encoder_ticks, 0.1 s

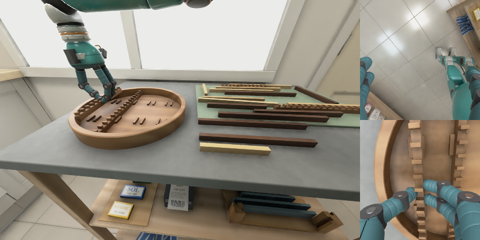R joints 88 32 -67 51 -97 92 -3, 595 -150 53, -4 -4 -100, -78 -62 6, 7, tips 0 -12 145, 12 12 146, -12 12 146. L joints 61 101 -18 110 -64 114 -52, 321 403 312, 0 -1 -100, 0 -100 1, 126, tips 0 75 145, 12 -74 147, -12 -74 147. Torso joints 480. Base. Head -46 33. Camera 170 -64 196, 59 -61 -54, -72 -70 0
3046,2414,1281,2631,942,3095,2019,7,0,-12,145,12,12,146,-12,12,146,2743,3196,1844,3300,1319,3350,1452,126,0,75,145,12,-74,147,-12,-74,147,480,0,0,2048,1526,2418

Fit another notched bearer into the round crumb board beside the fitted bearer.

3048,2376,1265,2566,938,3100,1992,0,0,1,139,12,1,141,-12,1,142,2743,3196,1844,3301,1319,3350,1453,126,0,75,145,12,-74,147,-12,-74,147,480,0,0,2048,1527,2418
